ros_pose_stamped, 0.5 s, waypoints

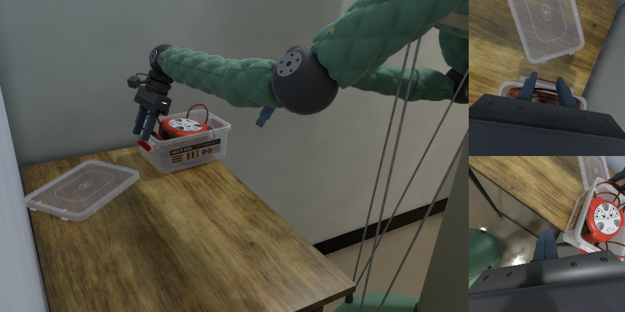R 482 -205 893, 54 38 -75, 84 -36 42, 0. L 813 -190 865, 35 20 -92, 55 -84 2, 39. Camera 657 898 1326, -8 -90 -44, -100 8 3
right_pose: {position: {x: 0.4817, y: -0.2054, z: 0.8932}, orientation: {x: 0.744, y: 0.567, z: 0.352, w: 0.012}}
right_gripper: {position: 0.0000}
left_pose: {position: {x: 0.8130, y: -0.1896, z: 0.8655}, orientation: {x: -0.938, y: -0.281, z: -0.200, w: 0.048}}
left_gripper: {position: 0.0389}

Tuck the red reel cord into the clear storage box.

right_pose: {position: {x: 0.5307, y: -0.2193, z: 0.9032}, orientation: {x: 0.812, y: 0.413, z: 0.409, w: -0.056}}
right_gripper: {position: 0.0180}
left_pose: {position: {x: 0.8127, y: -0.1889, z: 0.8637}, orientation: {x: -0.938, y: -0.280, z: -0.199, w: 0.048}}
